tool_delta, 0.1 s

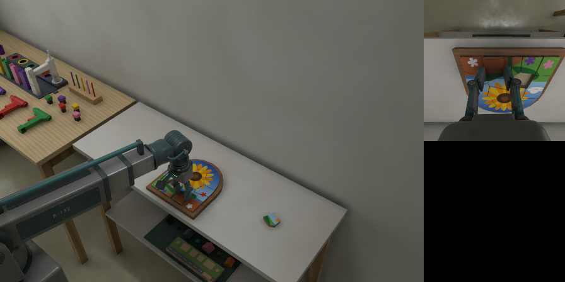R -123 1073 945, 0 100 0, -80 0 60, 37. Base. Camera 1116, -1 66 75, 100 2 0

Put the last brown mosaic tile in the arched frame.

R500500506500500500495
